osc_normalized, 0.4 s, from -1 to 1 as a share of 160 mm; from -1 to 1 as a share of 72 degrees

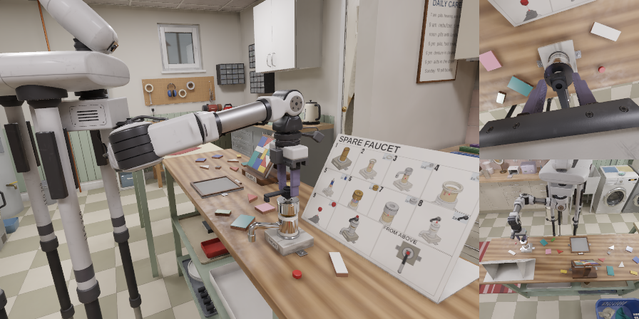R 699 -226 163, 1 -1 -100, 29 -96 1, 46. Base. Camera 497 -896 439, 11 96 -26, 99 -13 -6

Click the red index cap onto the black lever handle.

[-0.041, -0.199, 0.175, 0.002, 0.005, 0.004, 0.27, 0.000, 0.000, 0.000]
